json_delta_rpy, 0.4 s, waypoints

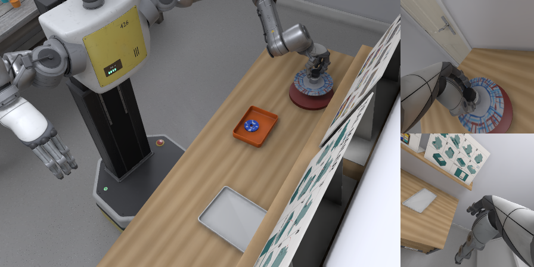R 444 -409 496, 0 0 -100, 100 0 0, 104, tips 9 -10 133, 25 112 135, 7 113 135, -11 113 131. L 577 541 125, 2 -1 -100, -27 -96 0, 39, tips 14 -23 134, 25 -78 135, 6 -78 136, -11 -79 132. Base. Camera 1070 -523 1187, -46 41 -78, 73 68 -7

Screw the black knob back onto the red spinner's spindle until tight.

{"right": {"position": {"x": -0.9, "y": 0.0, "z": 0.3}, "rotation": {"roll": 0.1, "pitch": 0.0, "yaw": 0.0}}, "left": {"position": {"x": -0.5, "y": -1.8, "z": 0.3}, "rotation": {"roll": 0.6, "pitch": 0.5, "yaw": 6.5}, "thumb": {"thumb_x": -0.1, "thumb_y": 0.9, "thumb_z": 0.2}, "index": {"index_x": -0.2, "index_y": -0.3, "index_z": 0.0}, "middle": {"middle_x": 0.0, "middle_y": 0.1, "middle_z": 0.0}, "ring": {"ring_x": 0.0, "ring_y": 0.7, "ring_z": 0.0}}}
